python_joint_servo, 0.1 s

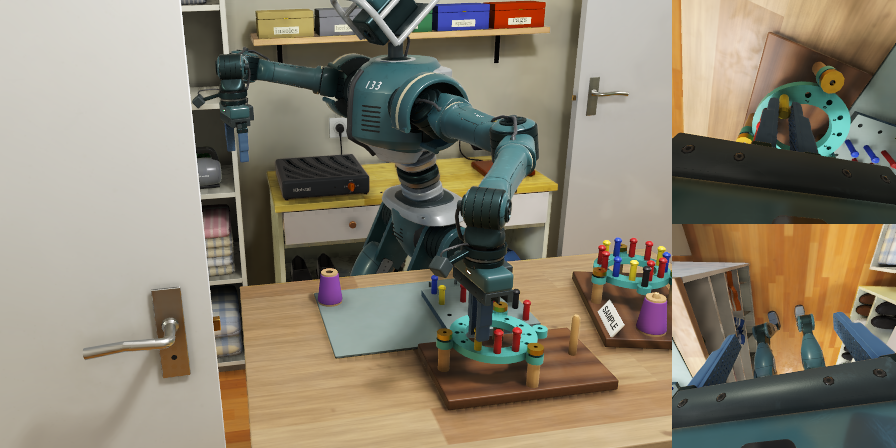R joints 102 27 -87 98 -78 97 -107, 437 -74 240, 0 0 -100, 0 -100 0, 110. L joints 37 91 -46 50 -84 84 -48, 277 751 116, 0 1 -100, -12 -99 -1, 14. Torso joints 412. Base. Camera 859 1546 673, -36 -86 -36, -92 40 -3
right.servo_j([1.782, 0.467, -1.519, 1.716, -1.361, 1.687, -1.875])
right.gripper.move(0.110)
left.servo_j([0.646, 1.593, -0.794, 0.869, -1.461, 1.465, -0.841])
left.gripper.move(0.014)
torso.move(0.412)
base.move(0.000, 0.000, 0.000)

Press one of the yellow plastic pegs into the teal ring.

right.servo_j([1.783, 0.468, -1.518, 1.716, -1.360, 1.688, -1.876])
left.servo_j([0.653, 1.589, -0.785, 0.863, -1.471, 1.482, -0.852])
left.gripper.move(0.029)
